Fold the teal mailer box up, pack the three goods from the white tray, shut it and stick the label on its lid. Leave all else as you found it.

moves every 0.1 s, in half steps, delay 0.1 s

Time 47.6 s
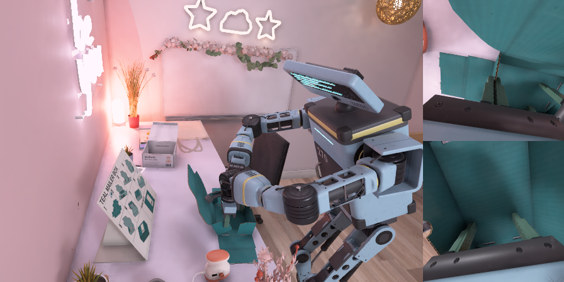C523 R539709520501600500400501494079e561625588 L529696483498600500494500600003e575623423

R501518502501504502495 L518534505
R499506504 L509530501
R500488506 L503528501
R496468508497508503495
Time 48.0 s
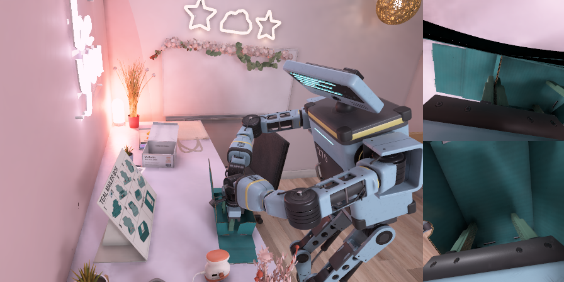C523 R539709521501600500400501495074e561625589 L533701483499600500494499600003e576626422

R496450506496518506500
R498448507488546510495e501470537 L501510497
R500450506481572514500
R499450509480584517495
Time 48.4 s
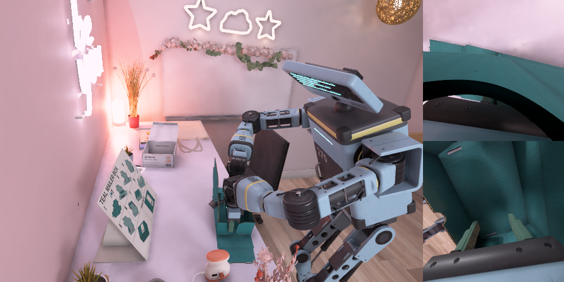C523 R539700522496600496401496512064e561621595 L533702483500600500495500600003e576627422

R502452512480588517500
R502458520478588517495
R508466531478588517500e516504543
R511478541478588517495e517510541
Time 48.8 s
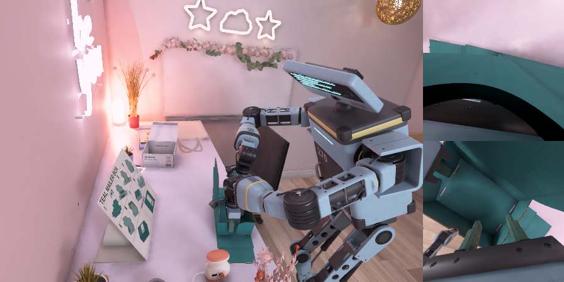C523 R539689525477597490429491570054e563619605 L533702483500600501495499600003e576627422

R512490544480586517500e517520534
R511498541483572514495
R507498529487554511500
R503500516494530506500
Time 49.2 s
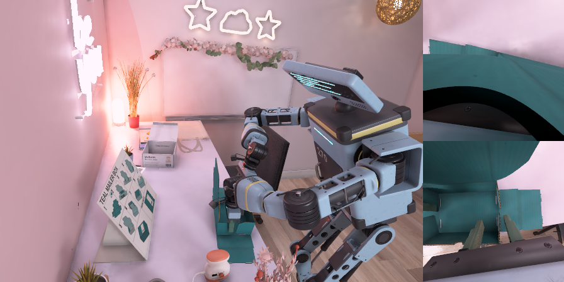C523 R541686534460592496483497598044e567623612 L533702483500600500495500600003e576627422

hold
R500502500500500500500
hold
R498506501499500498497
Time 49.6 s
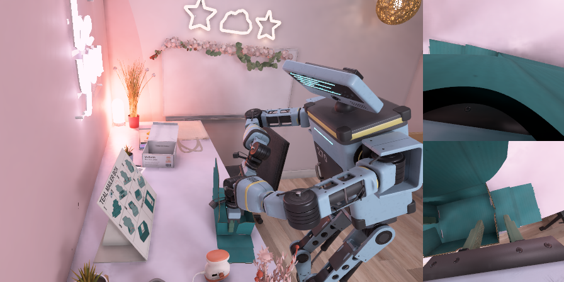C523 R542685536457590498496500600044e568624613 L533702483500600500495500600002e576627422

R490524501
R482542504500498500497
R478552505
R477552505500498500497e503516495
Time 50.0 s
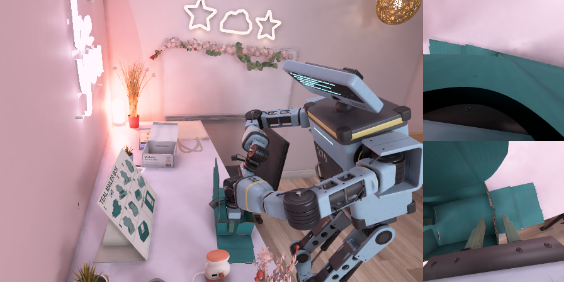C523 R540690537458591498496500600038e568627613 L533702483500600500495500600002e576627422

R477552499e501516489
R477548495500500500497e500518485
R487532494
R495510497500500500497
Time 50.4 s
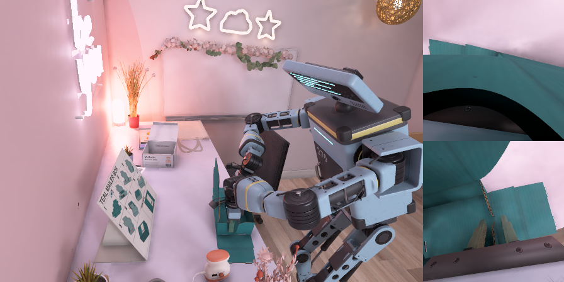C523 R535701537458591498495500600032e569630611 L533702483500600500495500600002e576627422

hold
R498500501500500500497
hold
R500500500500500500497
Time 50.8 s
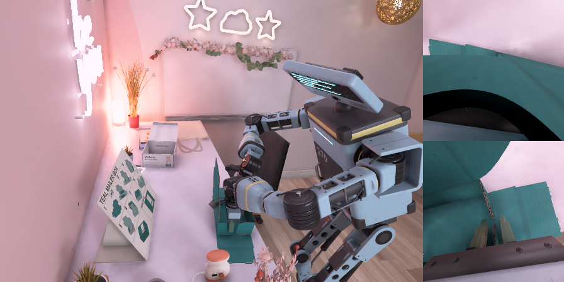C523 R535702536458591498495500600026e569631611 L533702483500600500495500600002e576627422

hold
R500502500500500500497
hold
R500500500500500500497
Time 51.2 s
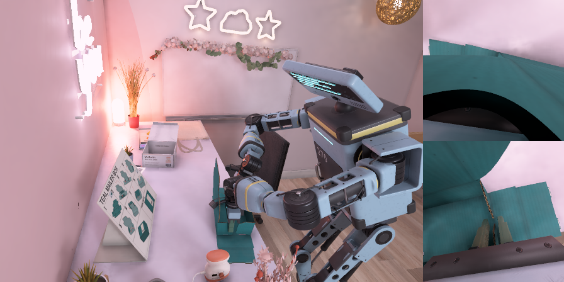C523 R535702536458591498495500600020e569631611 L533702483500600500495500600002e576627422

R498500501
R498500501500500500497
hold
R500502500500500500497
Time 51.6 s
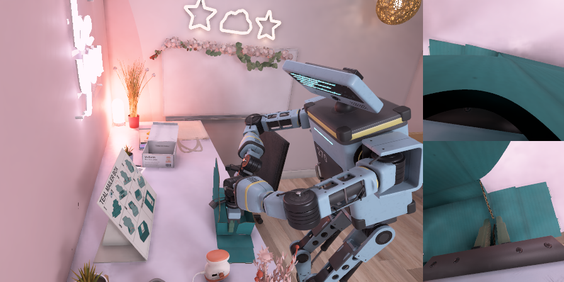C523 R535702536458591498495500600014e569631611 L533702483500600500495500600002e576627422

hold
R500502500500500500497
hold
R499500498500500500497
